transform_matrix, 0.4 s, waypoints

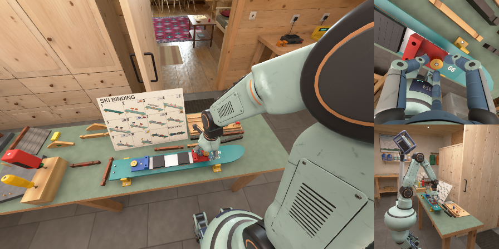R 314 65 99, 0 1 -100, 3 -100 -1, 36, tips 0 -26 147, 23 13 146, -23 13 147. Base. Head -9 52. Camera 47 199 678, 61 -9 -78, -15 -99 0
matrix: 0.999 0.034 -0.004 0.314 0.034 -0.999 0.006 0.065 -0.004 -0.006 -1.000 0.099; gripper: 0.036; thumb: 0.000 -0.026 0.147; index: 0.023 0.013 0.146; middle: -0.023 0.013 0.147
base: 0.000 0.000 0.000
head: -0.150 0.901

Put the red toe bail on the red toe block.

matrix: 0.997 0.078 -0.005 0.323 0.078 -0.997 -0.003 0.052 -0.005 0.002 -1.000 0.123; gripper: 0.027; thumb: 0.000 -0.024 0.147; index: 0.021 0.012 0.146; middle: -0.021 0.012 0.147
